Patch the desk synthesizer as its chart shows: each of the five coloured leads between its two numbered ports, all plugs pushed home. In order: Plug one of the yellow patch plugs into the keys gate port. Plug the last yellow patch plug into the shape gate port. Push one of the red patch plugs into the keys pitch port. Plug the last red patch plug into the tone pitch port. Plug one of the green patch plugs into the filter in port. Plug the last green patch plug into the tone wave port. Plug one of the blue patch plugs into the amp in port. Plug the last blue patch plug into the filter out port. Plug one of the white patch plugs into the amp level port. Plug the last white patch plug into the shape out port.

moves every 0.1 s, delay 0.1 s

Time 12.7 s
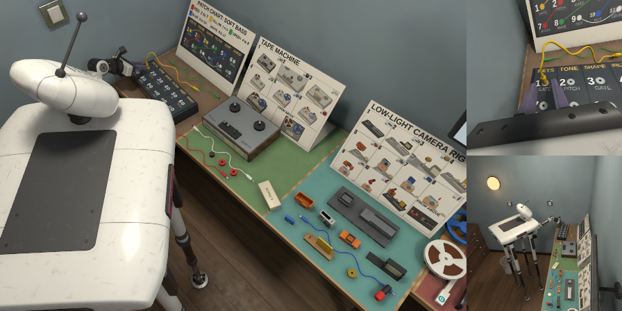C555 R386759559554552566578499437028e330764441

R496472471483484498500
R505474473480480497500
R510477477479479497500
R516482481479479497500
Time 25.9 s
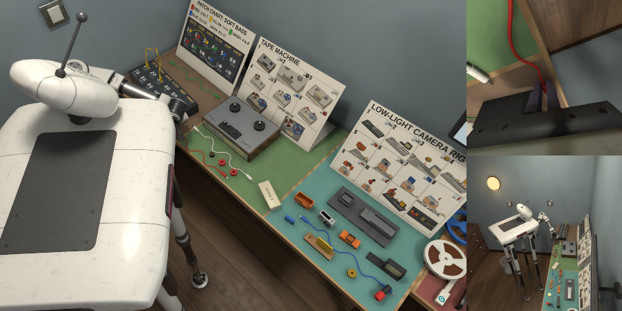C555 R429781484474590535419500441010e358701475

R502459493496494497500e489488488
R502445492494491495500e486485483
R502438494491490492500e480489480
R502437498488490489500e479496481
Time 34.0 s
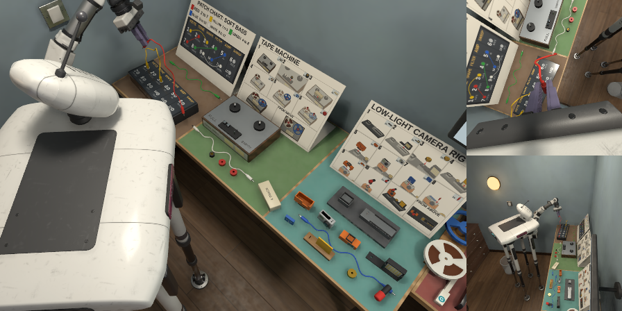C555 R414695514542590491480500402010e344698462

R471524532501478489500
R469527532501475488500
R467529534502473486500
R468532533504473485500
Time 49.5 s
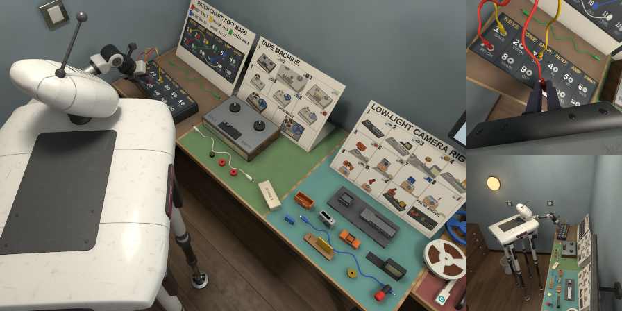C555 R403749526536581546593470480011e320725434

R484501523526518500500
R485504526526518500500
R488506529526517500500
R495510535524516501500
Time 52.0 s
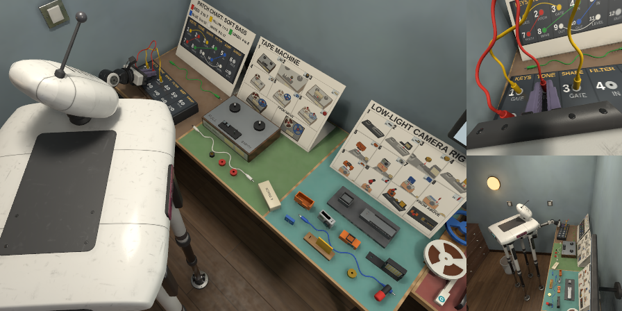C555 R402765556560543567574500433011e328762437

R501507501
R501502501497501502514
hold
R501501501
hold
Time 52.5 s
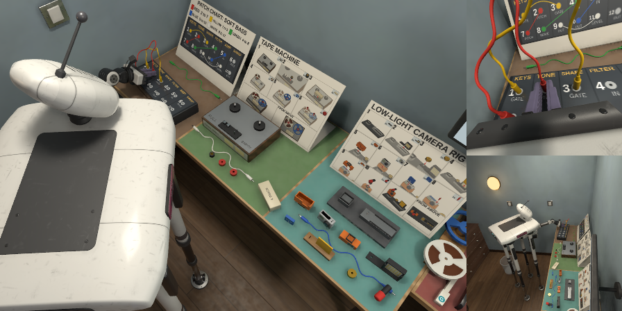C555 R402765556560545566574500432011e327761438

hold
hold
R499499498
R494495493
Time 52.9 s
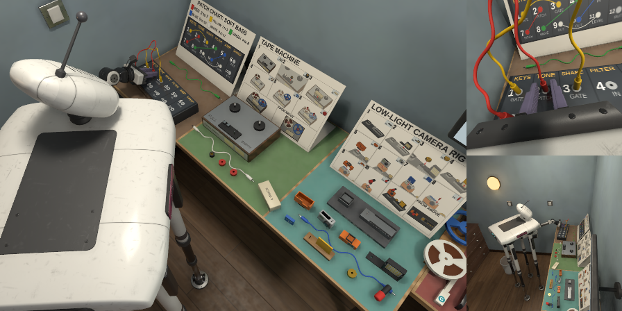C555 R402765556560546565574500432025e327760439

R488490487
R481484479
R480479472500501502500
R488471463500506508500
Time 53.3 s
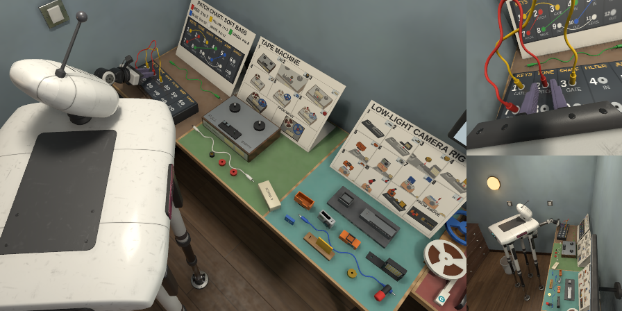C555 R396761549560546566574500433025e324758431

R501467457499511515500
R516471462499514521500
R528479471499516524500
R537487480499518525500
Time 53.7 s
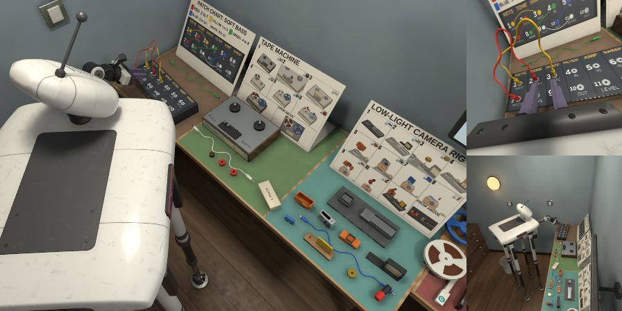C555 R399749534557560557561515422025e319741430

R538492486500518526500
R538495492500518526500
R536496497499518525500
R532498503499517525500
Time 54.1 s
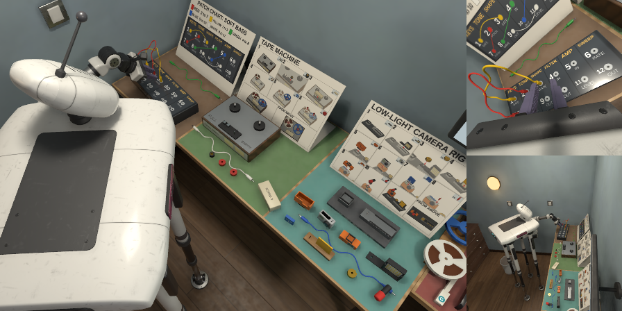C555 R414745529544579543531531410025e326721446

R528500510500517525500
R524502517500517525500
R522503523500517525500
R518505529500517525500
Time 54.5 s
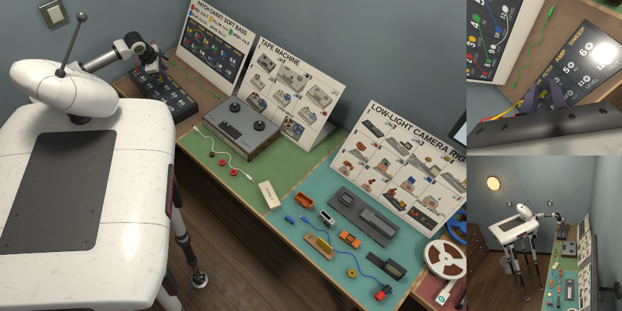C555 R426745534523591533497535406025e342706464

R515506534500517526500
R513507538500517526500
R511508541500517525500
R505513546500517525500
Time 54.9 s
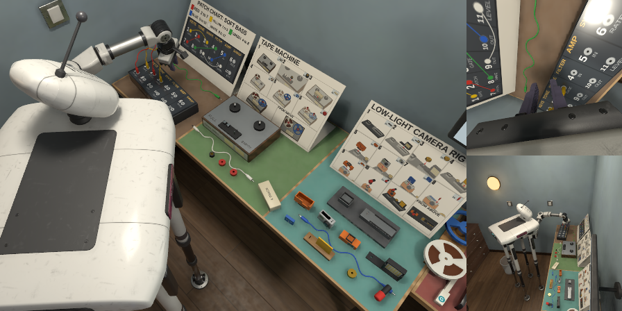C555 R432748548497595530463527411025e364699478

R498518551500516524500
R488524554500514521500
R479528554501511516500
R471531552501508512500
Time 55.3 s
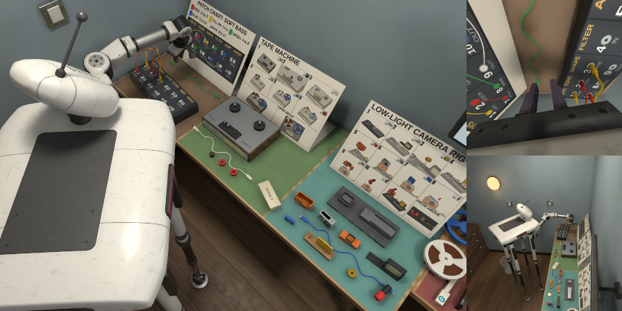C555 R430755568474591531439510422025e382703487

R469531549501506509500
R472528542501505507500
R477523534501504505500
R483516524501503503500
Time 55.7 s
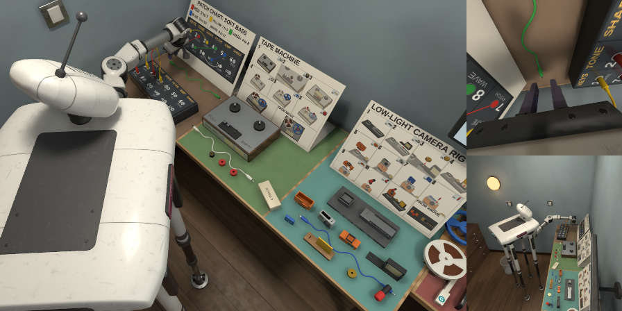C555 R419767586466588534432502427025e390713491

R488511516501502502500
R493507508
R497503503
hold
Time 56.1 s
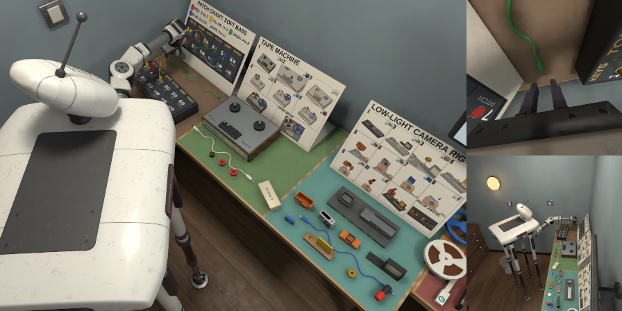C555 R415770592464586535430500429025e392715492

hold
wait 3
R500501500
hold
hold
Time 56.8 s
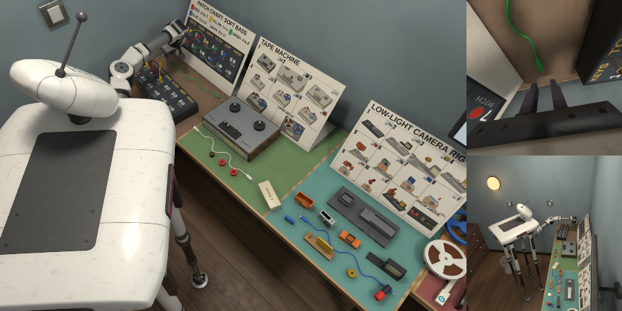C555 R414771592464586536430501429025e392716492

hold
R504509496503500503500
R508519494505500506500
R508523494505500506500
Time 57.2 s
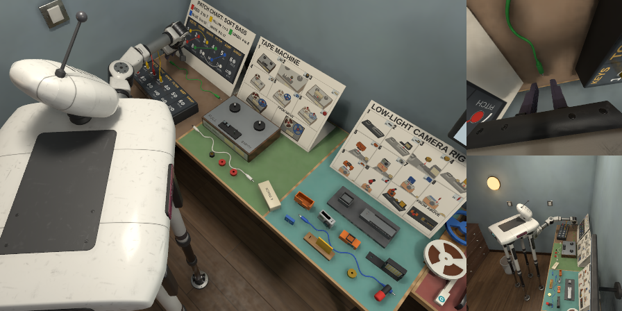C555 R416774591461584538430500429025e391716492

R505520497503499504500
R502515498
R501511500501500500476
R500506500
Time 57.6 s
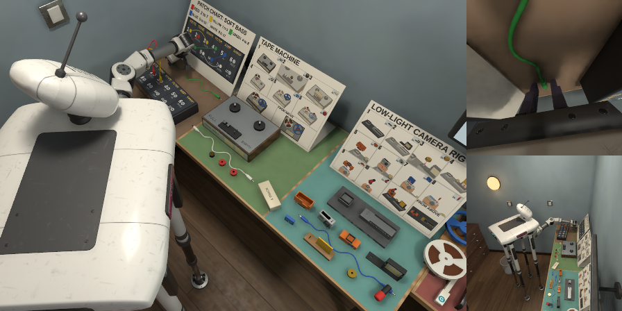C555 R417781590458581541431500428025e392719492

hold
hold
hold
hold
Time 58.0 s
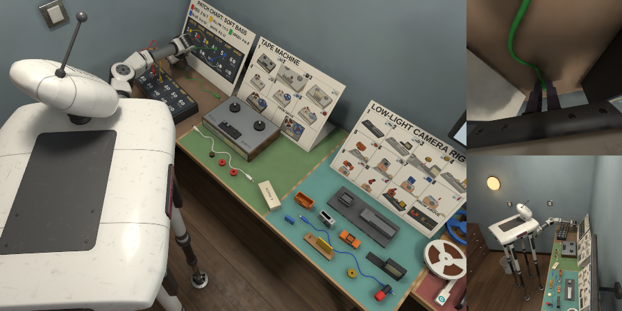C555 R418781590458581541430501428010e391719492

R499500500
R500491497499499498500
R503479494499497496500
R508461487500494492500
R513450480500491488500
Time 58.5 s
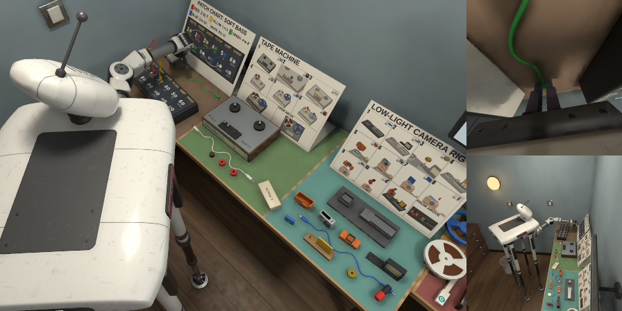C555 R418775588460583540432503426010e389714491

R517449473500487482500
R522455468500485478500
R524461465499483476500
R524465464499483475500e474489489
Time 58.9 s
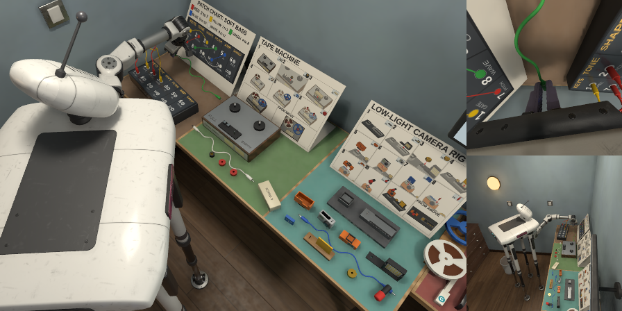C555 R426756577476591535449519416010e381704487

R521469464499483475500
R518474464499483475500
R515477464499483475500
R512480464499483474500
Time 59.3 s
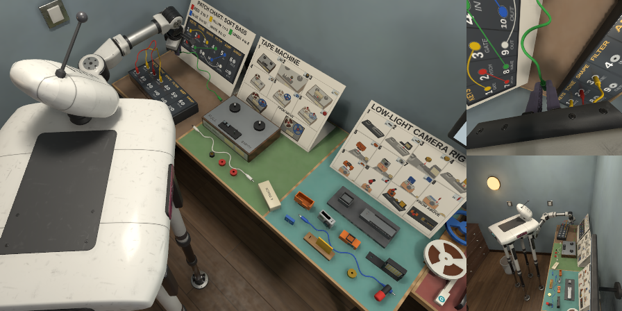C555 R434744563500595532479531407010e368702481

R509483464499483474500
R506486465499483475500
R504489467499483475500
R500493469499483475500
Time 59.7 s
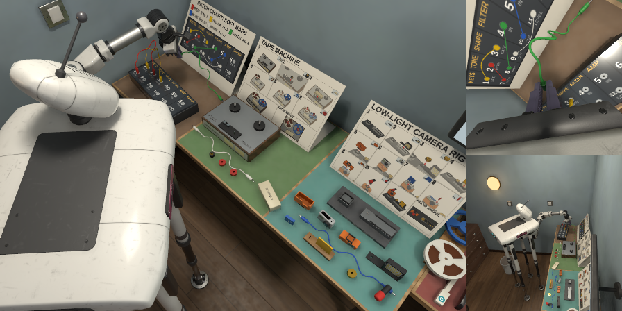C555 R438737548525590535513533406010e352705472

R495499471499483474500
R491504474500483474500
R485511479500483474500e459541465
R481517482499483475500e463546463
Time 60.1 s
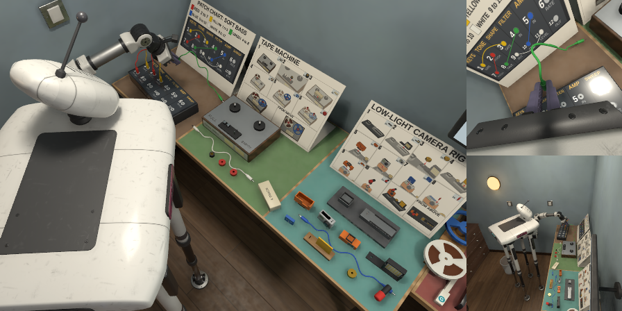C555 R435737537545578544545523414010e335716459

R476527486499484476500e466555459
R474535489500486478500e472559455
R478536494500490484500
R484532499500494491500
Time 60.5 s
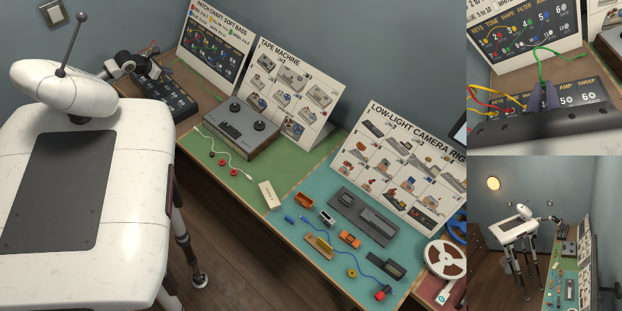C555 R425749532557561555567504426010e324738442

R490524501
R493516501500499498500
R496508500
hold
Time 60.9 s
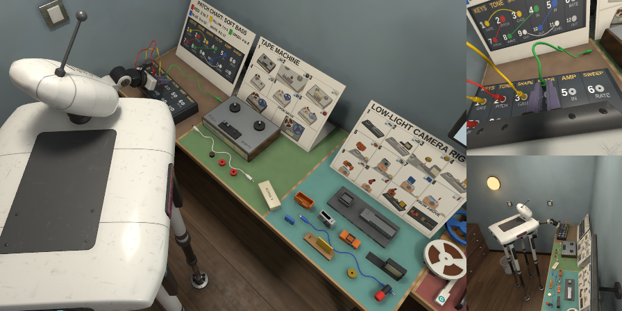C555 R421758532558558557570500429010e323745438

hold
hold
hold
hold
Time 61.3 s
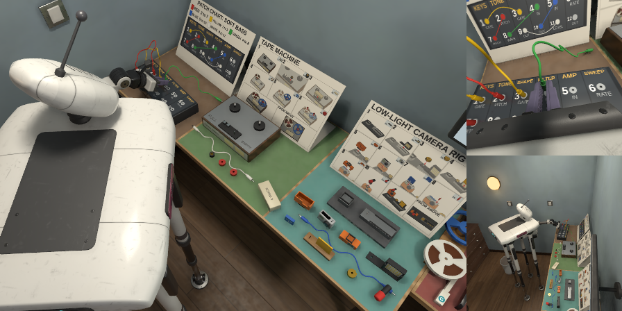C555 R421758532558558557570500429010e323745438

R500505501499500501500
R500510501
R500511501
R500508500
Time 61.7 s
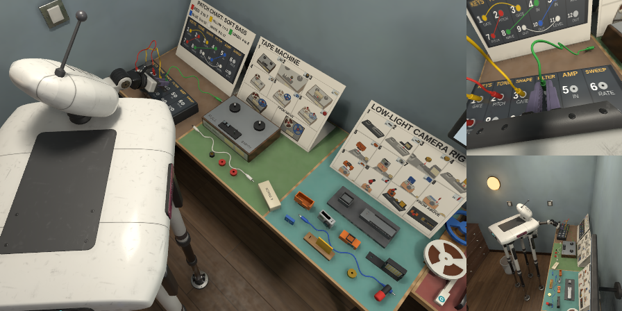C555 R421761533558559557570500429010e323746438

R500507500
R500510499
R500517500
R500521500
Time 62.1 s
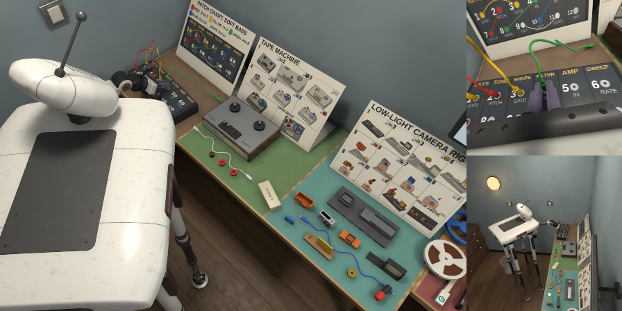C555 R421764532559557557570500429010e323749437

R500518500
hold
hold
hold
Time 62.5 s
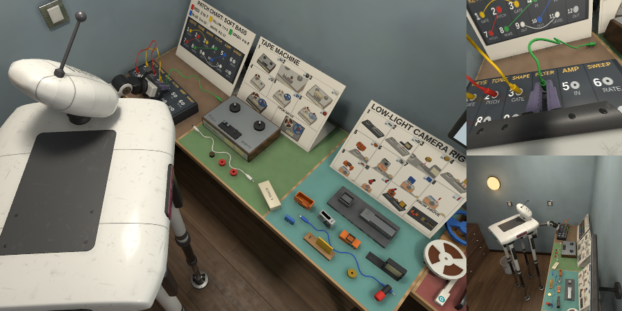C555 R421765532559556558570501429010e323751436

R500508501
R500503501497500503514
R500502501
hold
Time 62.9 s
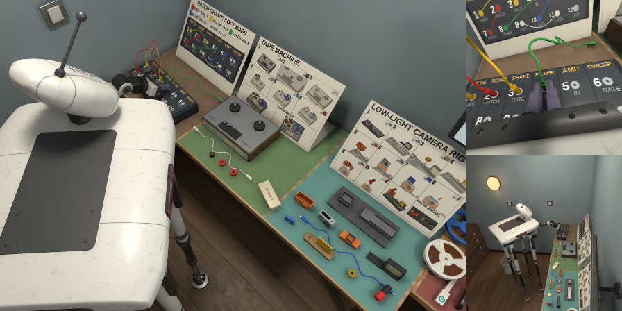C555 R421765532558557557570500429010e323749436

hold
hold
hold
R499499499
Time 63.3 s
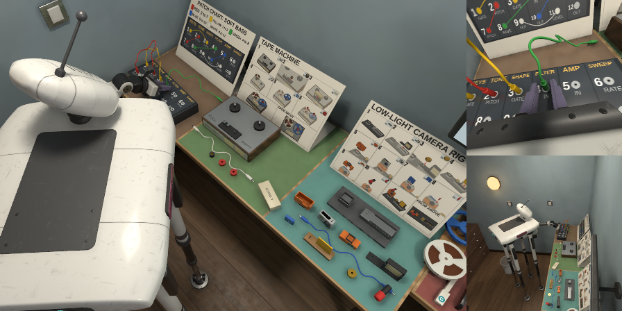C555 R421765533558559557570500429024e323749437

R495494494
R489487488499499500504
R483480482
R482477477497497499500
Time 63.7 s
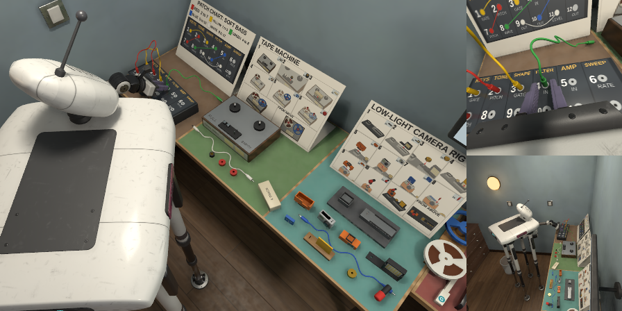C555 R417761528557559557571500429024e321746432

R491477475491490499500
R504479475484483499500
R515483478481479500500
R519486481480479499500
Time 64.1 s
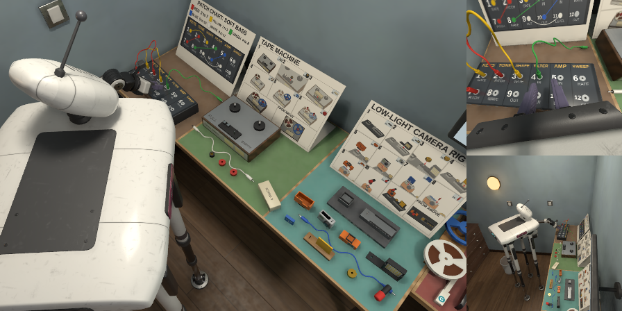C555 R417752518547568556583487446028e319733432

R522489485480479499500
R524492488480478499500
R528494492480478499500e528456541
R532496496480478499500
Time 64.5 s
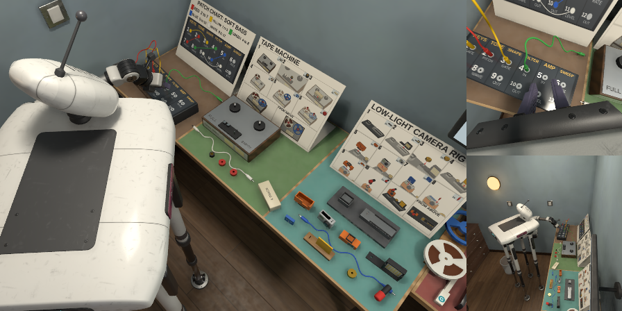C555 R427748513533582547594475479028e327716447

R536499501481478499500
R539501505481479499500
R541504508481479498500
R543504510481478498500
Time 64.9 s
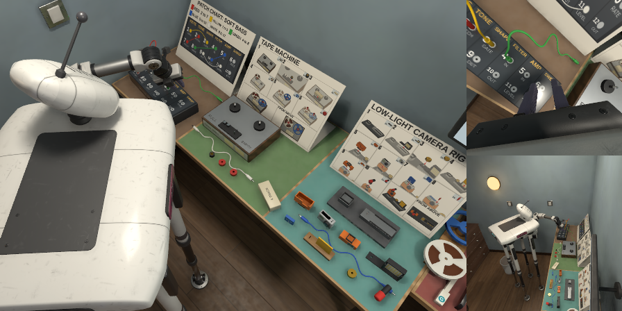C555 R443748515523592531595471515028e345704466

R544505510481478499500
R544506510481479499500
R542509511481479499500
R540514512481479498500
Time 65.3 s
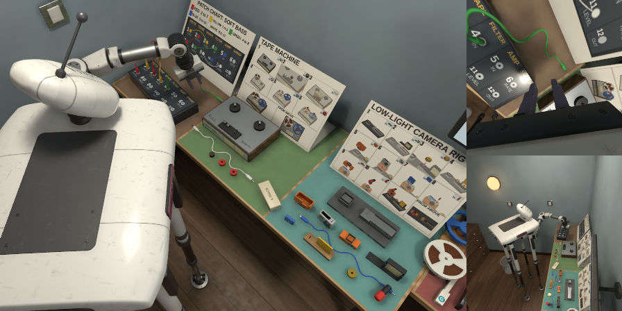C555 R461751519518598510584479550028e366702480

R537523514481478498500
R533531515482479499500
R525534515485483499500
R518532512488487499500
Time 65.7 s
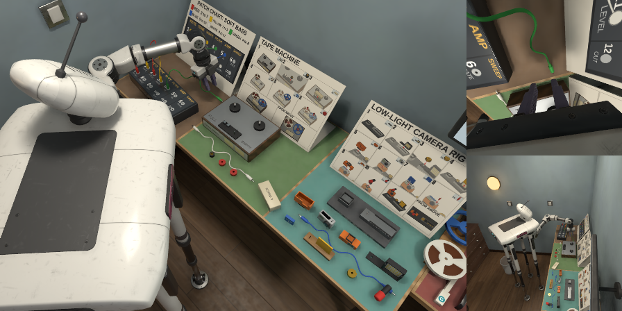C555 R474762525520597490566494575028e382709489

R510525509492491499500
R507517506495494499500
R503508503
R501503501
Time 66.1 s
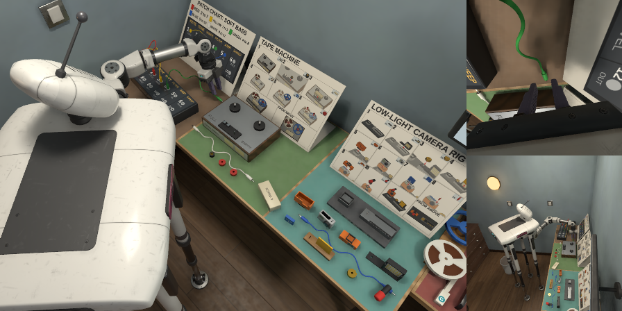C555 R478770528523596484558500581028e387715491

hold
hold
R502510499501498501500
R504520497502497503500
R504525497502497503500
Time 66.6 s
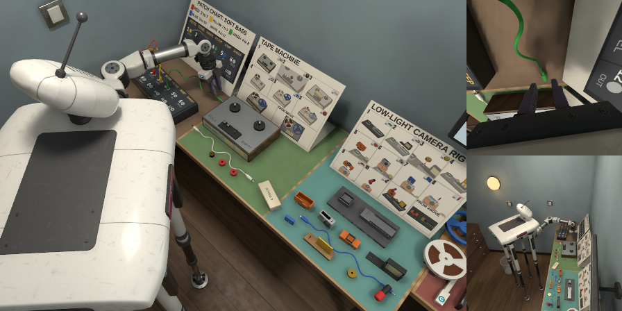C555 R478772527522596485557500582028e387716491

R501521499
R500515500
R500510499500500500472
R501505499
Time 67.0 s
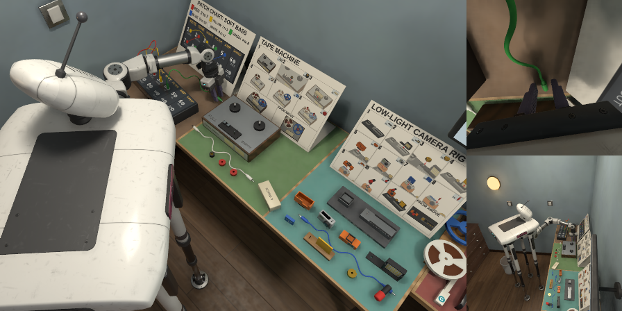C555 R479780527520597487555500583028e387718491

R500502500
hold
hold
hold
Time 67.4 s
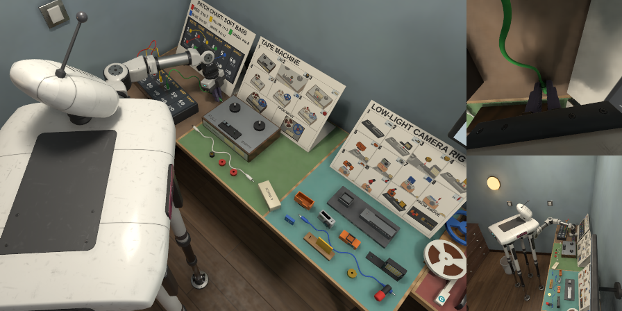C555 R479781527520597487555500583010e387719492

R500498500
R499489500502502500500
R497476500506506501500
R491460500511512501500e488476493
R484452497515517502500e481470489
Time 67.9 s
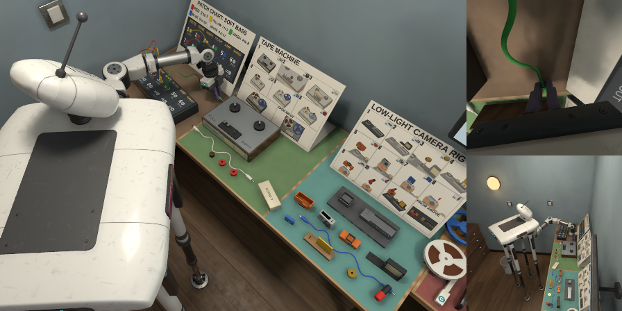C555 R478774527519598491560496580010e385713490

R474456492518519502500e469469484
R466467488520521502500e459473479
R461475485520521502500e453478475
R459478484520522503500e451482471
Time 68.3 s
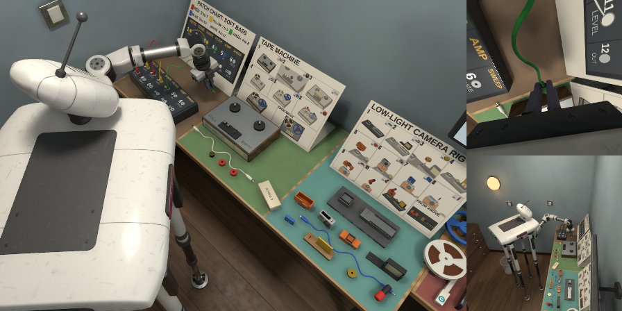C555 R467758523516598513579479557010e370702482

R459479484520522503500e449490468
R459481485520522502500e447509469
R458484486520521502500e446517466
R457486488520521502500e446519460
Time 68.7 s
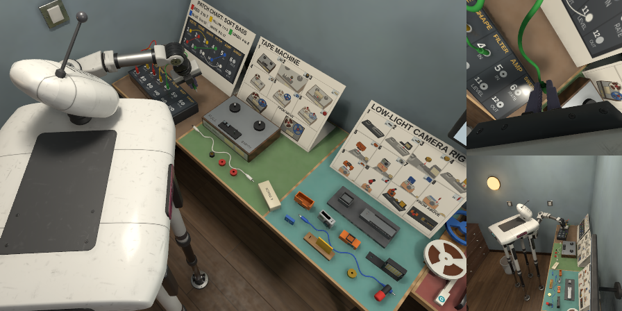C555 R450750517520591535593471523010e348703468

R457488489520521502500
R456490490520521502500
R455493492520522502500
R454494495520522502500
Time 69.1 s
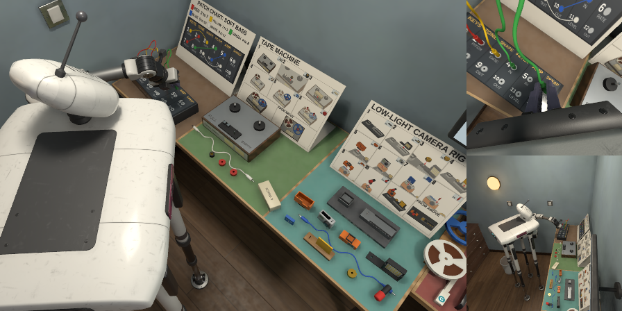C555 R432745512530579553595473486010e327713446

R452497501520522502500
R450499509520521502500
R450502520519520502500
R451504531517518502500
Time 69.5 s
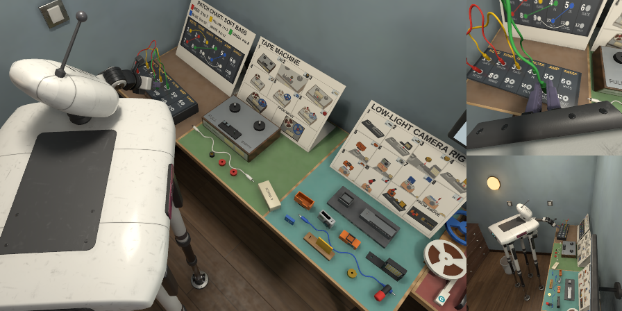C555 R411744513545564562586485452010e316735421

R454508540515515502500
R459511545512511502500
R469516550508507501500
R480520552505504501500
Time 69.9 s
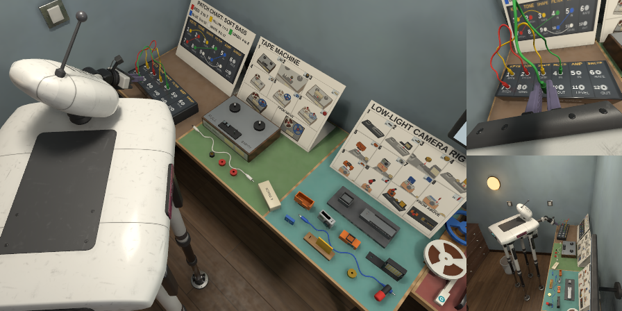C555 R393747529556553563576497435010e318749420

R494522544
R504520533
R508515521
R508510513
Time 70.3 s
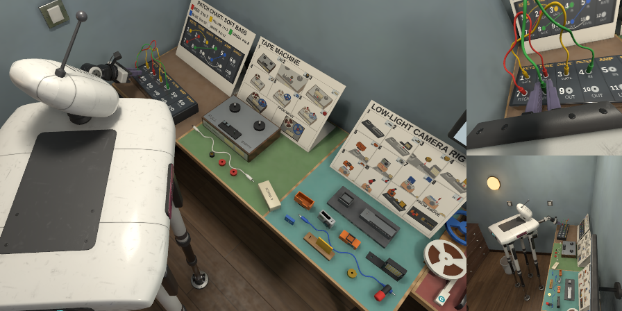C555 R391756546558552563574499433010e322752430

R505505506
hold
hold
hold
hold
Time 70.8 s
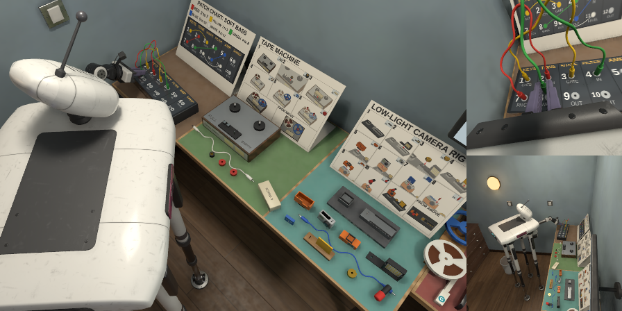C555 R392758548557552563574500433010e322753432

R500505499501500499500
R499510499502501498500
R499511499
R500508500
R501508500
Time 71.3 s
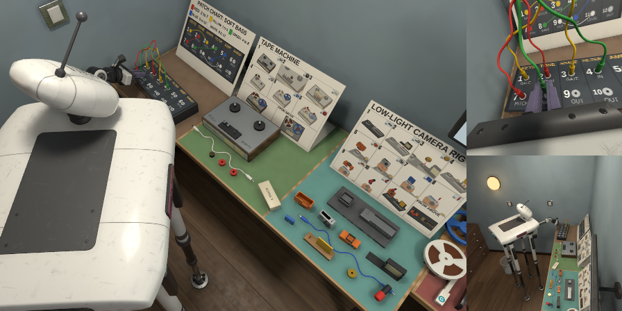C555 R392761548559550564574500432010e323757430

R500510500
R500517500
R501521501
R501518501
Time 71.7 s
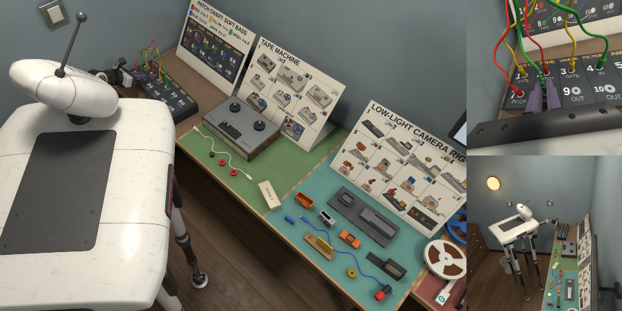C555 R392764548559548564574500432010e324760429

R501514501
hold
hold
hold
R501508501
